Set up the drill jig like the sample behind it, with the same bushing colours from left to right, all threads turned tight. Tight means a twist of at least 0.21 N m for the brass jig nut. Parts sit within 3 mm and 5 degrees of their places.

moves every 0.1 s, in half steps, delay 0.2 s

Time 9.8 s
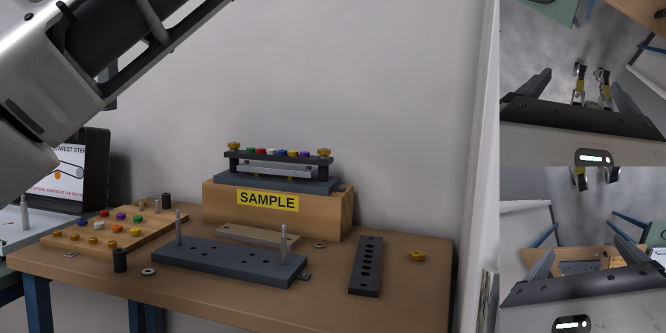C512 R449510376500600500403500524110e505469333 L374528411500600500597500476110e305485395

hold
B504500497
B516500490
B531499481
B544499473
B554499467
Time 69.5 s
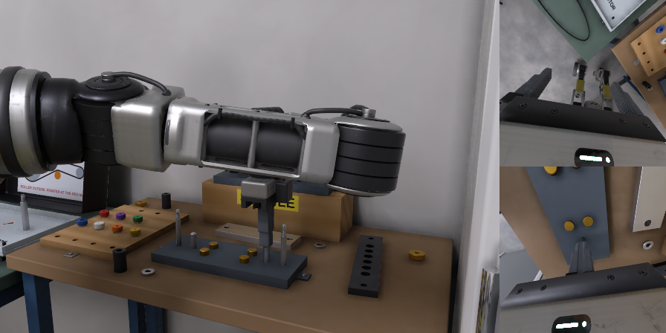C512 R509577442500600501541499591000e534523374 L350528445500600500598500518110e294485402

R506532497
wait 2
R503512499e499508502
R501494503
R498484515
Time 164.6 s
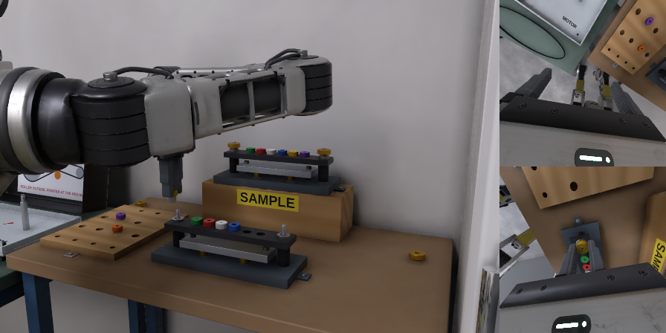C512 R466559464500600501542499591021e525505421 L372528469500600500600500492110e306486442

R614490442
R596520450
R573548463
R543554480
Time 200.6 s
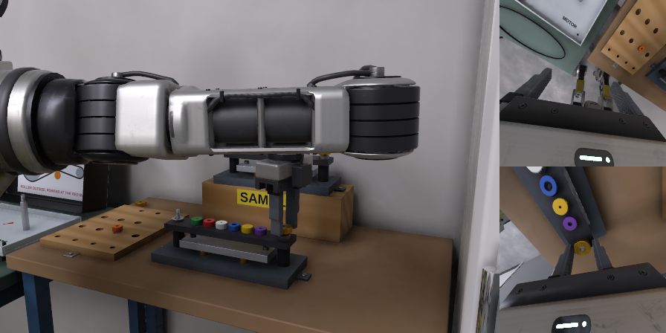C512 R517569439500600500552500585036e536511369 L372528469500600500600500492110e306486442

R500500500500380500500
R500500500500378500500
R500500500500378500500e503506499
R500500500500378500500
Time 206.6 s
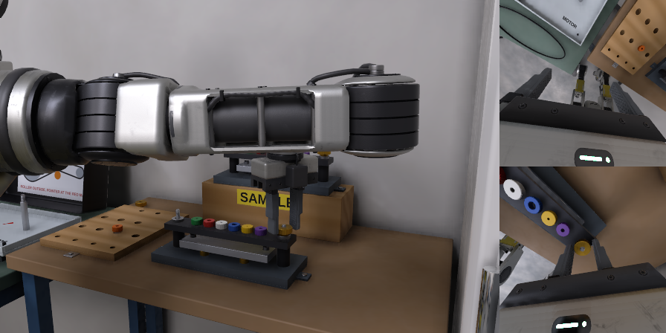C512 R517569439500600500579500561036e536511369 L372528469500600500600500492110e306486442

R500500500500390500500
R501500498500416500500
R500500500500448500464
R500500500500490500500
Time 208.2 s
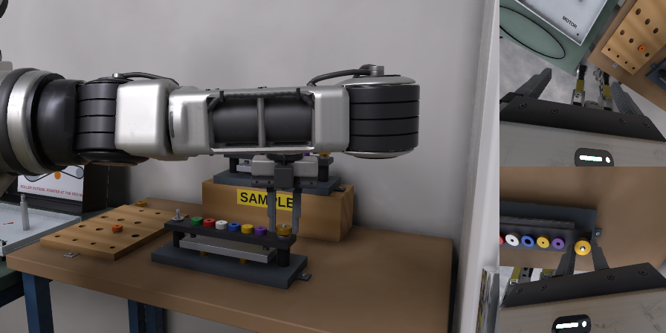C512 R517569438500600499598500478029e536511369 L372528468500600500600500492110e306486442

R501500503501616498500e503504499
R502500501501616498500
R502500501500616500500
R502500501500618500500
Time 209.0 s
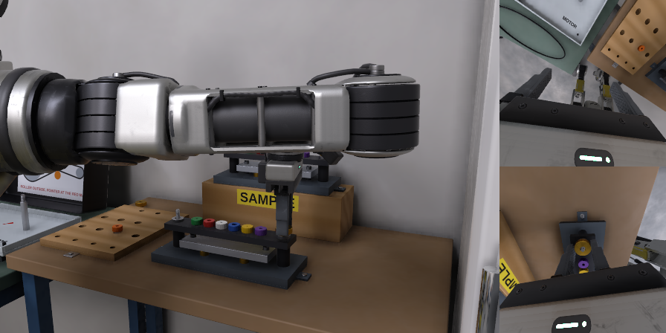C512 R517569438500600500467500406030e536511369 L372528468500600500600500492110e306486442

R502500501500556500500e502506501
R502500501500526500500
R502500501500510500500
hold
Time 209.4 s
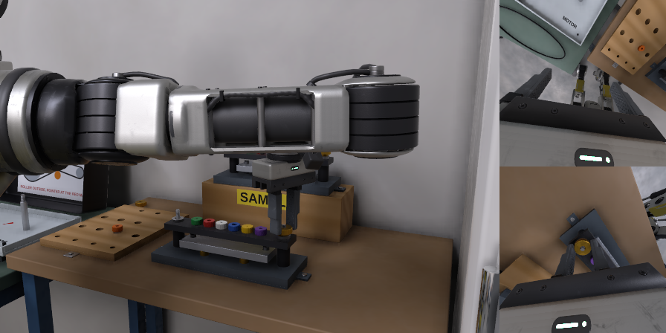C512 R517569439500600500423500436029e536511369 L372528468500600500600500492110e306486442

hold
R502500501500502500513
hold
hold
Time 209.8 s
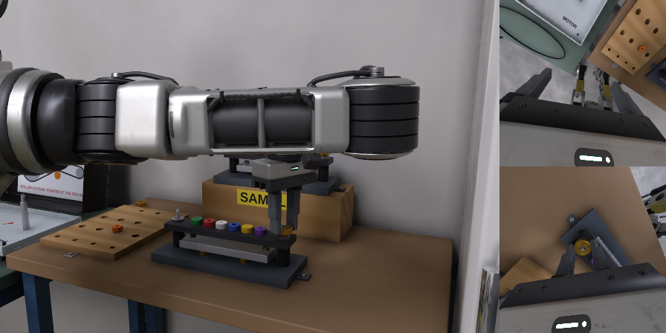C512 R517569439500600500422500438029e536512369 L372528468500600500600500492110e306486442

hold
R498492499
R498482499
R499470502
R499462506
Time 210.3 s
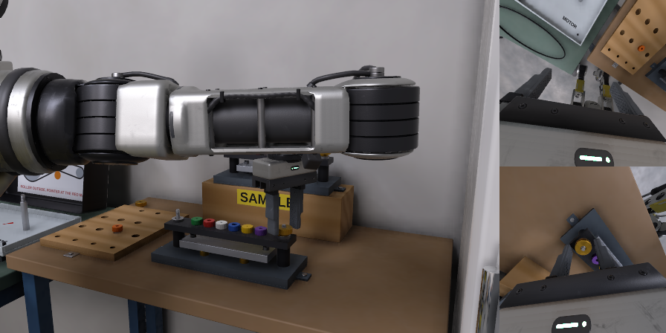C512 R517569439500600500421500438042e536512369 L372528469500600500600500492110e306486442

R499466511500476500500
R496482511500434500500
R496492511500406500500
R496496511500396500500
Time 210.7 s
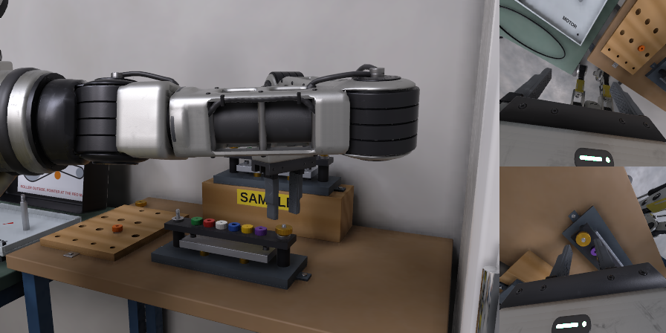C512 R517562440500600500422500437042e536512371 L372528468500600500600500492110e306486442

R499496511500394500500
R499498511501394498500
R497498510501394498500
R497498510500394500500
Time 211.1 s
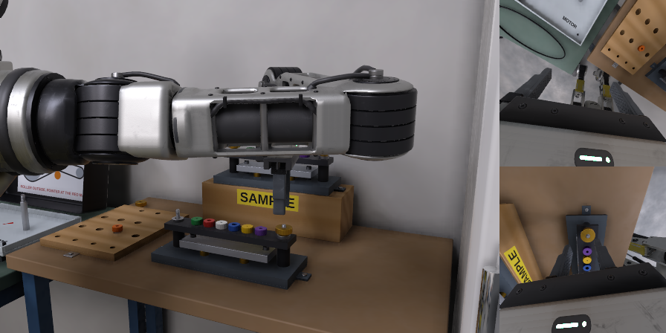C512 R516560442500600500489500401042e537512374 L372528469500600500600500492110e306486442

R497496510500394500500
R496496511500394500500
R496496511500394500500
R498498512500394500500
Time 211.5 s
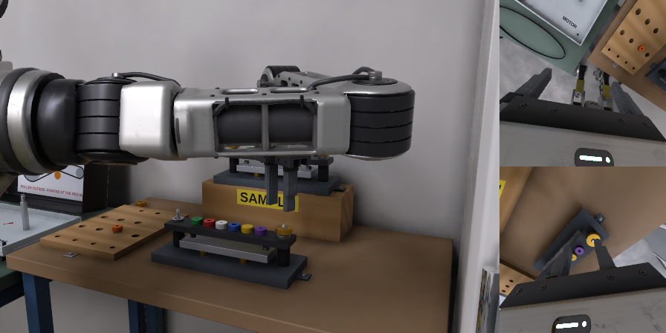C512 R516560444500600500561500421042e537513376 L372528469500600500600500492110e306486442

R499498511500394500500
R497498510500394500500
R497498510500394500500
R496498511500394500500
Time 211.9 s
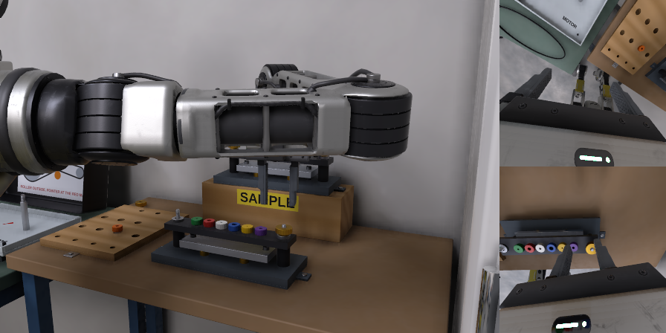C512 R515559447500600500599500487042e537513379 L372528469500600500600500492110e306486442

R496502516500414500500
R494506524500448500500
R495506522500476500500
R496504511
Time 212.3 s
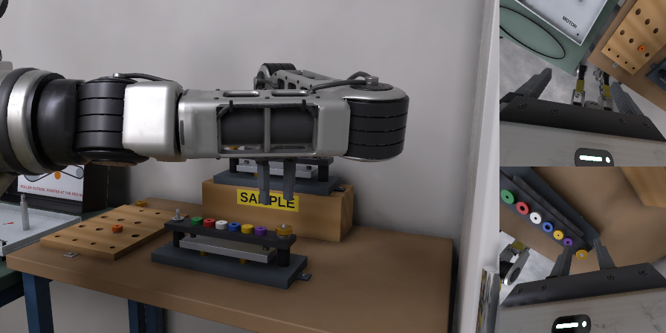C512 R514559449500600500583500556042e537514382 L372528468500600500600500492110e306486442

hold
R500500500
hold
B500500504
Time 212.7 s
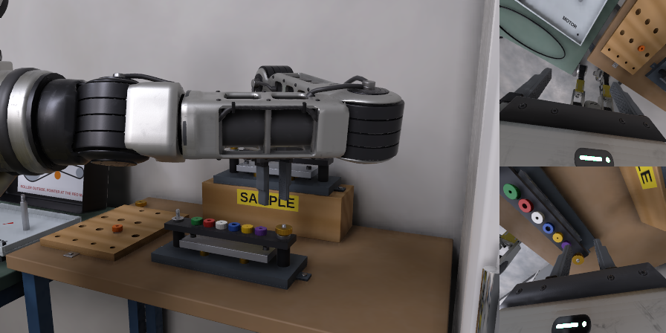C512 R513560452500600500576500565042e537515385 L372528469500600500600500492110e306486442

B500500515
B500500530
B500500545
R497500501 L498500499 B500500557
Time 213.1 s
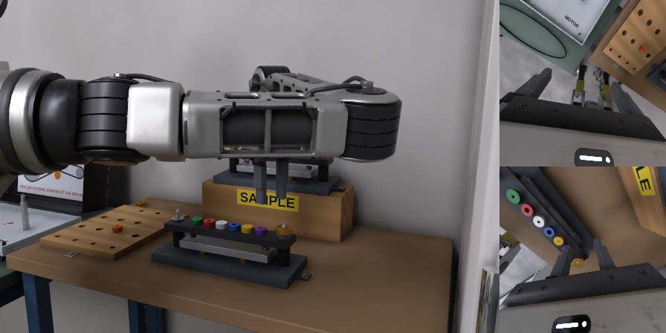C512 R511560455500600500575500567042e537515388 L369528467500600500600500495110e305486440

R497500501500498500500 L498500499 B500500566
R499500502 L498500499 B500500571
L498500499 B500500572
B500500568
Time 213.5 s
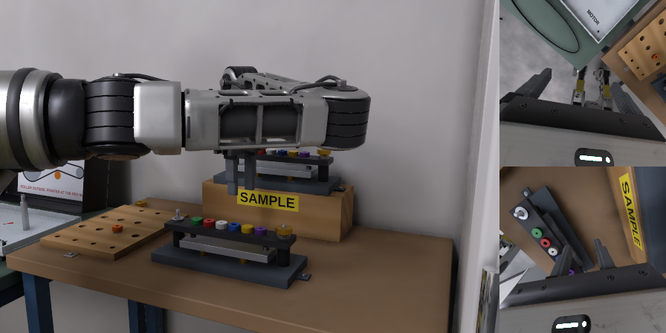C512 R495560473500600500561500579042e533515408 L353528460500600500599500512110e295486423

B500500560
B500500550
B500500536
R501500498 L502500501 B500500521
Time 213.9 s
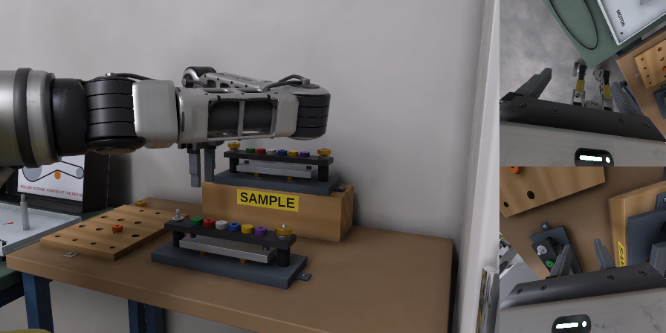C512 R474560488500600500545500589042e523515433 L338528448500600500595500531110e288486400

hold
R503500499
L501500503
R500500500500502500500
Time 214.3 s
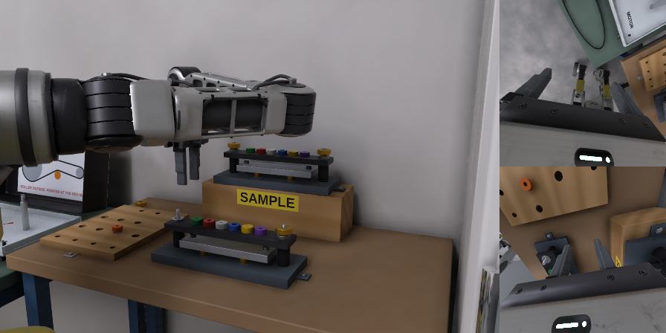C512 R468560491500600500540500592042e519515442 L334528444500600500593500536110e286486391

R500500500 L500500500
hold
hold
hold
R486500517
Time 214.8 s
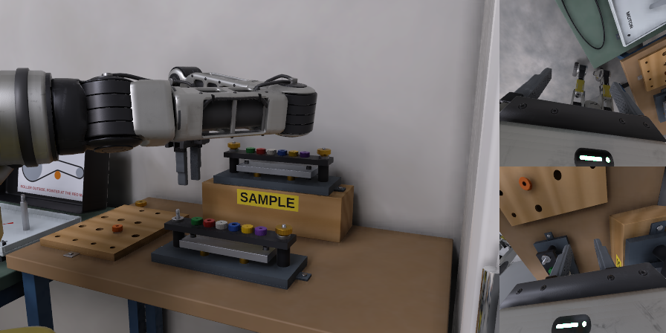C512 R468560491500600500541500591042e519515441 L334528444500600500593500536110e286486392

R470502538500494500506
R455514557500466500500
R449524568502434501500
R445530570500412500500
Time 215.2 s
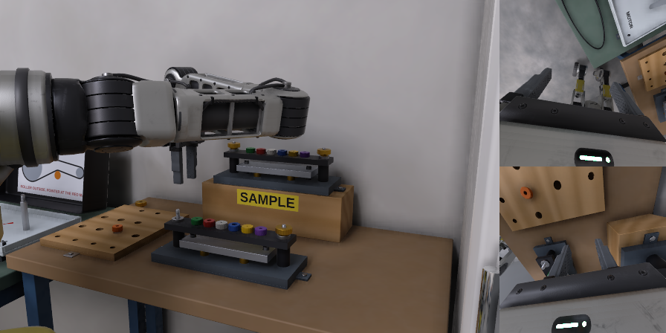C512 R464560496500600500537500593048e516517446 L334528444500600500593500536110e286486392

R445530570500400500500
R445530570502396501500
R445530570503396499500
R445530570503396499500
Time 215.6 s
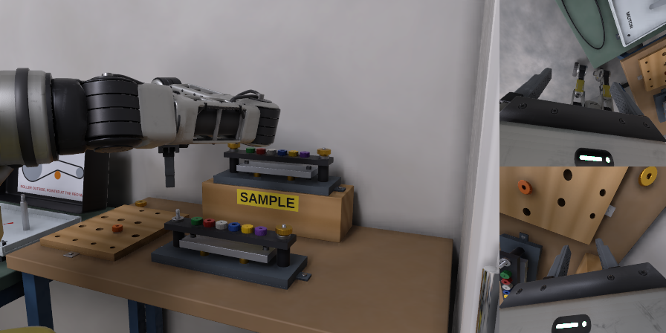C512 R453566511500600499472501596048e504523459 L334528444500600500593500536110e286486392

R445530570502396501500
R445530570502396501500
R445530570503400499500
R447530571503416499500
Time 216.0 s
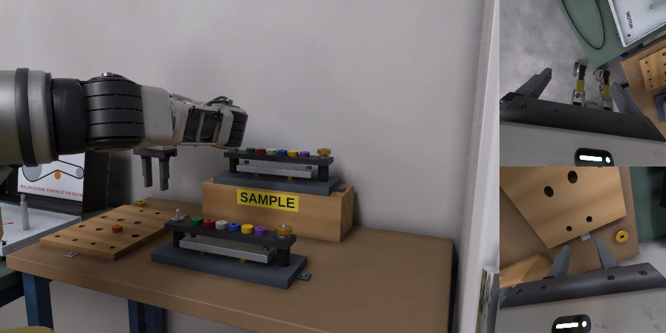C512 R441573526500600499414500551048e489526470 L334528444500600500593500536110e286486392

R449530568500438500500
R459530553500466500500
R473526536503488499500
R489516519
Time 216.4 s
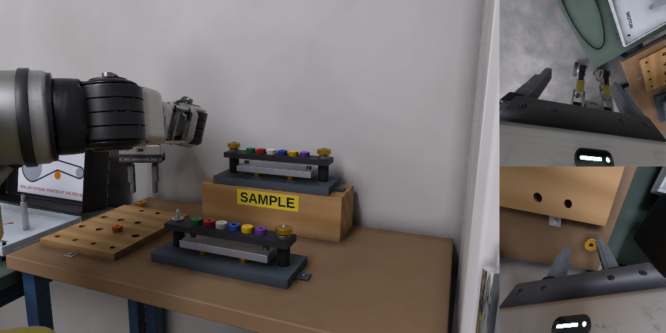C512 R430580540500600499400500498048e468526477 L334528444500600500593500536110e286486392

hold
R499500502
hold
R500502500
R500514500
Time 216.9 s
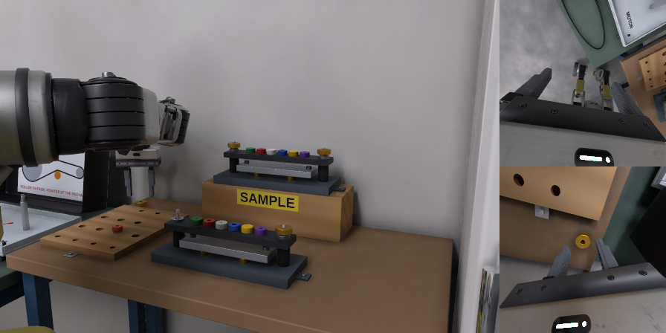C512 R428582543500600500400500496048e459526478 L334528444500600500593500536110e286486392

R501526498
R498530499
R500528500
R500518500
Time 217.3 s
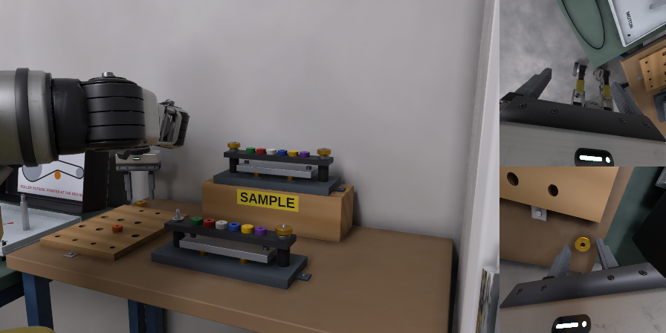C512 R428586543500600500400500496048e459527478 L334528444500600500593500536110e286486392

R500508500
hold
R500500500500500500460
R500500500500500500460
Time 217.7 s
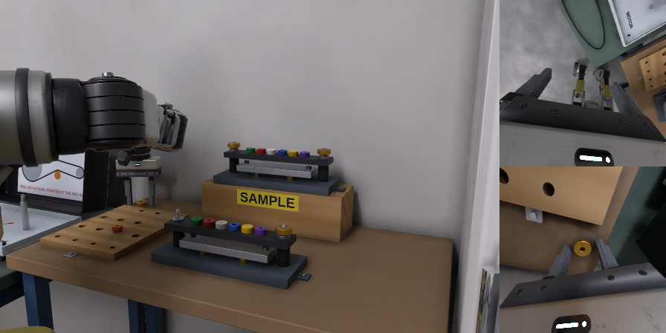C512 R427589543500600500400500496048e458529478 L334528444500600500593500536110e286486392

R500500500500500500467
hold
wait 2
R503478495
R507456488
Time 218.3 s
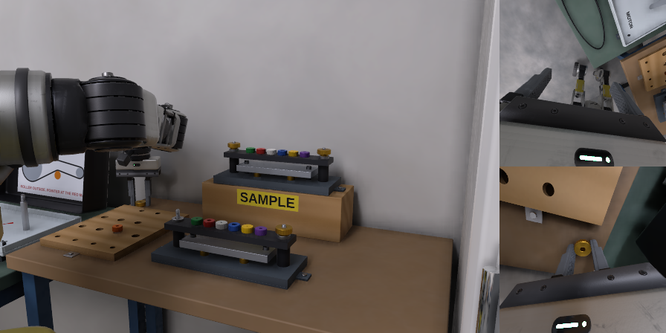C512 R427589543500600500400500496029e458529478 L334528444500600500593500536110e286486392

R517448466499496502500
R528456442499494502500
R538462423500490500500
R545466406498480499500
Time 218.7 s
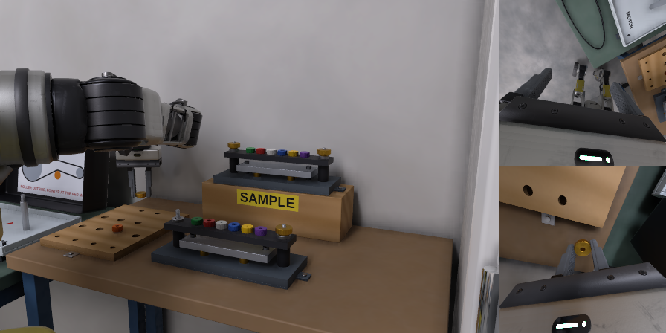C512 R430581538500600501400500494029e465527478 L334528444500600500593500536110e286486392

R550472393498472499500
R553474388497470501500
R554474386497468501500
R554474386497468501500
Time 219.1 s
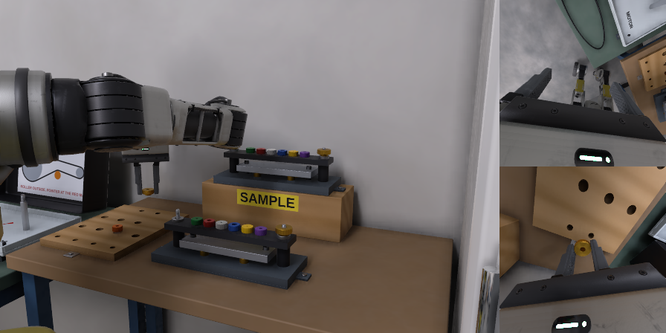C512 R439574518500600501402500479029e489526470 L334528444500600500593500536110e286486392

R553474388498468499500
R553474388498468499500
R551474387498468499500
R551474387497468501500
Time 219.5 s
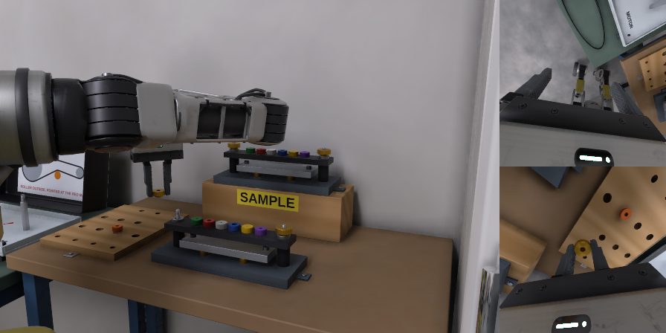C512 R449569497500600501408500460029e508522456 L334528444500600500593500536110e286486392

R551476391497472501500
R548480401498480499500
R538490418498486499500
R524504449e517486441
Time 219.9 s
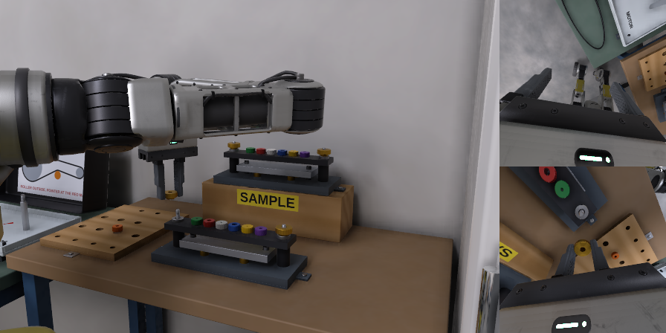C512 R462563471500600501420500439029e522513436 L334528444500600500593500536110e286486392

R511514476
R504510493
R501504498
hold
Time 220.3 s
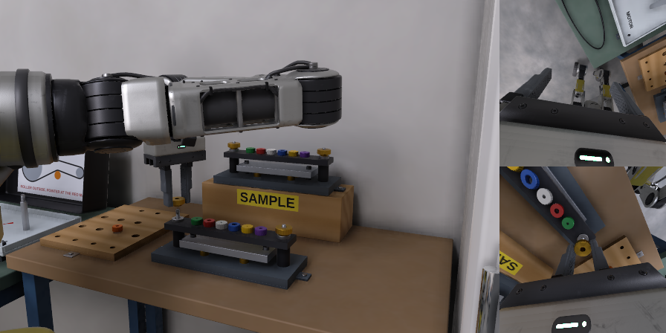C512 R466564462500600500423500436029e526509422 L334528444500600500593500536110e286486392

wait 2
R499502502
R499506502
R499510502
R500510500
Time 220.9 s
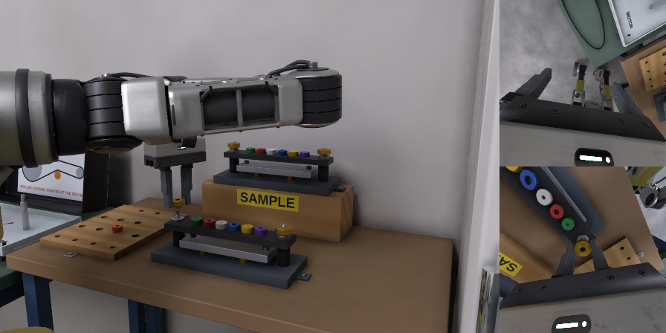C512 R466564462500600500423500436029e526509422 L334528444500600500593500536110e286486392

R500510500
R500512500
R500512500
R498512499
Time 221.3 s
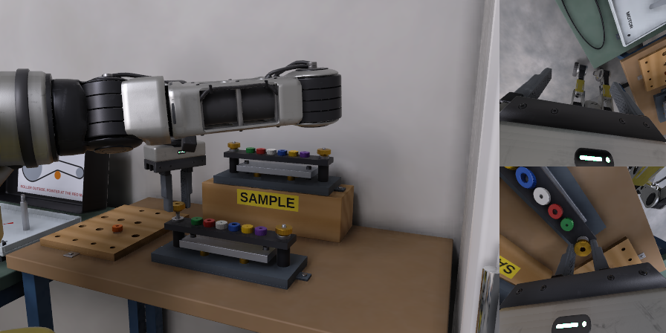C512 R466567462500600500423500436029e526509422 L334528444500600500593500536110e286486392

R500510500
hold
hold
R498502499500502500500
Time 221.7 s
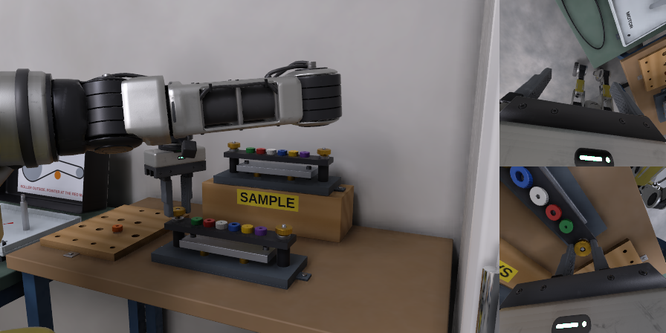C512 R466569462500600500423500436029e526509422 L334528444500600500593500536110e286486392

R500502500500516500500
R500502500499536502500
R500500500500570500500
R500500500500602500500
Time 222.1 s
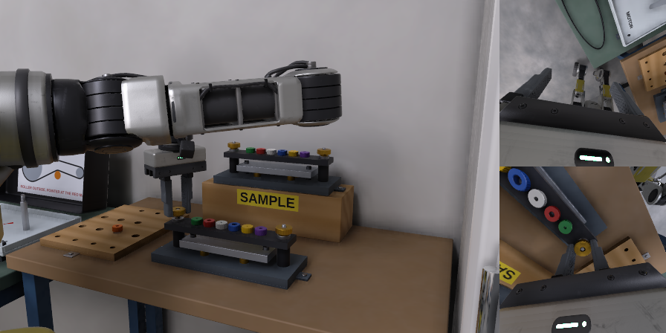C512 R466569462500600500418500442029e526509422 L334528444500600500593500536110e286486392

R498500499499618502500
R498500499499622502500
R498500499499622502500
R498500499499620502500e500504500
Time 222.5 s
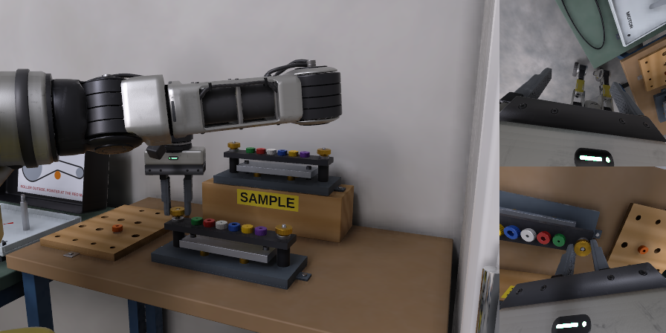C512 R466569462500600500401500512029e526509422 L334528444500600500593500536110e286486392

R498500499500620500500
R497500501502620501500
R497500501502622501500
R497500501501622503500
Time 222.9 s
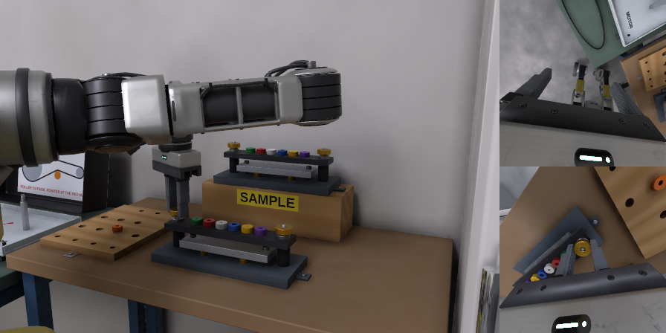C512 R466569462501600500446501584029e526509423 L334528444500600500593500536110e286486392

R497500501501620503500
R497500501502620501500e500506500
R497500501500622500500
R497500501500622500500
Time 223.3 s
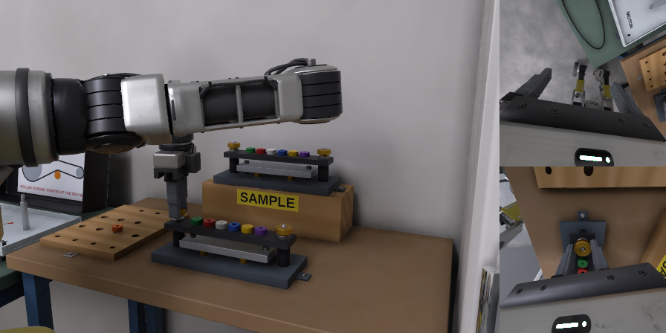C512 R466569462500600500521500598029e526508422 L334528444500600500593500536110e286486392

R497500501502622501500
R497500501502620501500
R497500501500620500500
R499500502500622500500
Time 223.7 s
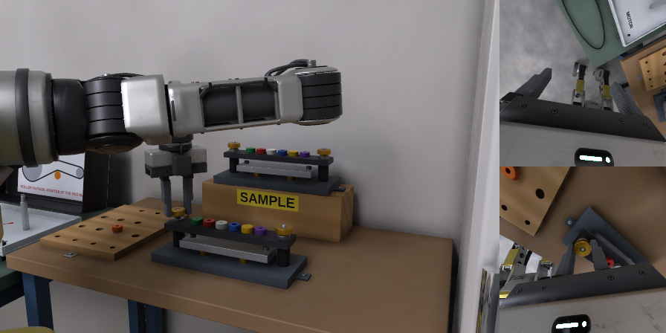C512 R466569462500600500594500535029e526509422 L334528444500600500593500536110e286486392

R499500502500622500500e502508501
R499500502500620500500
R499500502500620500500
R499500502500622500500
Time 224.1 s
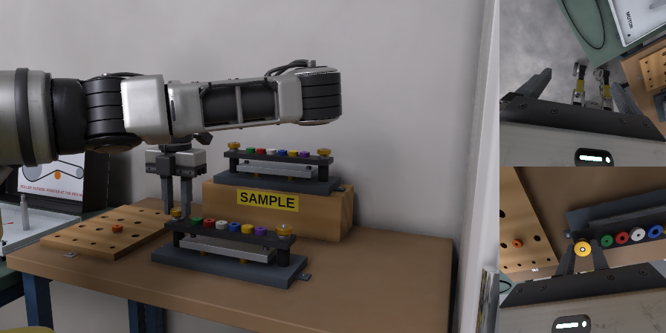C512 R466569462500600500587500450029e526509422 L334528444500600500593500536110e286486392

R499498502500622500500
R499498502500616500500
R499498502500588500500
R499498502500554500500
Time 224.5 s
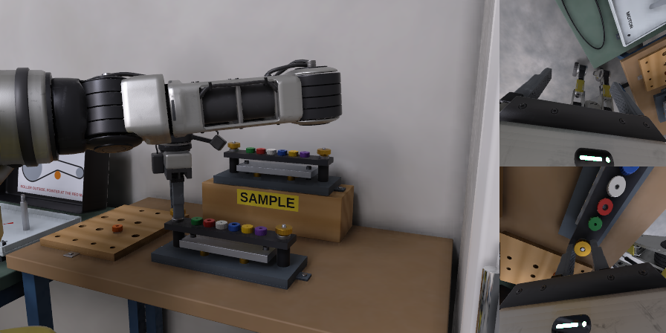C512 R466569462500600500527500404029e526509422 L334528444500600500593500536110e286486392

R500498500500526500500
hold
hold
R500498500500484500510
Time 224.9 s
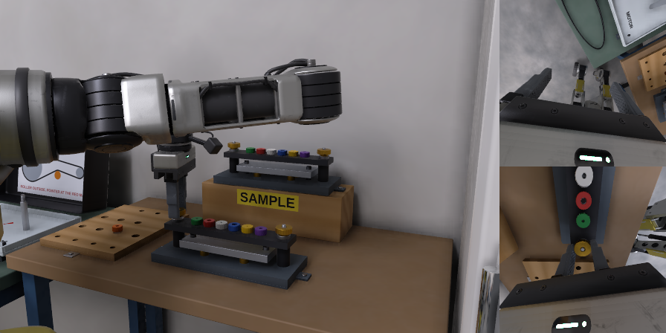C512 R466569462500600500481500402029e526508422 L334528444500600500593500536110e286486392

R500498500500464500507
R500500500500428500500
R500502500500396500500
R500500500500382500500e499508502
